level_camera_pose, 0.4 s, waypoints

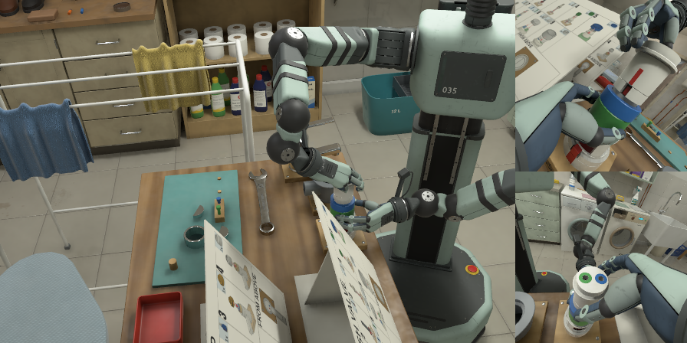R 154 757 905, 25 84 48, 90 -1 -44, 71, tips 13 -2 105, 20 81 106, 5 81 105, -8 34 55. L 166 858 911, -91 8 40, 41 2 91, 52, tips 16 -8 105, 20 -73 107, 6 -72 105, -9 -37 48. Base. Camera 950, -3 62 78, 100 6 0
R539689476525584548590499456071t500500500i500500500m500500500r500500500 L542714478409508540541502591052t500500500i500500500m500500500r500500500 B500500500

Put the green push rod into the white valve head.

R524681475525589539584499446064t500504500i500496500m500495500 L541716478409509540540500592037t500461488i498511500m498523494
